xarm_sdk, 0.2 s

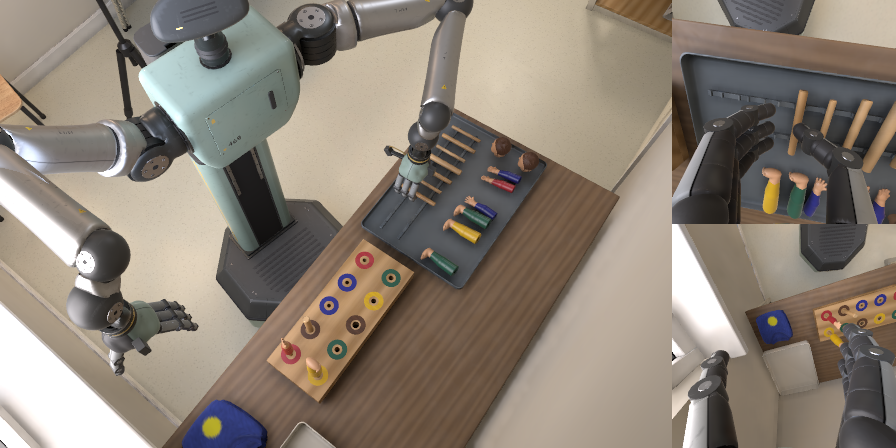R 431 -440 463, 0 0 -100, 0 100 0, 126, tips 0 -75 145, 23 74 147, 0 74 147, -23 74 147. L 363 309 70, 0 -10 -99, -27 96 -10, 20, tips 0 20 145, 23 -18 147, 0 -18 147, -23 -19 147. Base. Camera 882 -292 1454, -37 24 -90, 64 76 -6
right.set_servo_cartesian([430.7, -440.1, 462.9, 180.0, -0.1, 180.0])
right.set_gripper_position(850)
right.move_thumb(0.0, -75.3, 145.1)
right.move_index(23.0, 73.7, 146.7)
right.move_middle(0.0, 73.7, 146.7)
right.move_ring(-23.0, 73.7, 146.7)
left.set_servo_cartesian([362.6, 308.6, 70.3, -174.5, -1.6, -164.4])
left.set_gripper_position(137)
left.move_thumb(0.0, 19.6, 145.0)
left.move_index(23.0, -18.5, 146.9)
left.move_middle(0.0, -18.5, 147.0)
left.move_ring(-23.0, -18.8, 146.8)
base.move(0.0, 0.0, 0.0)

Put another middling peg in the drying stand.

right.set_servo_cartesian([430.9, -440.4, 462.7, 180.0, -0.1, 180.0])
right.move_index(23.0, 73.6, 146.8)
right.move_middle(0.0, 73.6, 146.8)
right.move_ring(-23.0, 73.6, 146.8)
left.set_servo_cartesian([358.3, 322.4, 61.7, -176.7, 0.7, -167.1])
left.set_gripper_position(139)
left.move_thumb(0.0, 20.1, 145.2)
left.move_index(23.0, -18.0, 147.2)
left.move_middle(0.0, -18.4, 147.0)
left.move_ring(-23.0, -19.0, 147.0)
base.move(0.1, -0.2, 0.0)
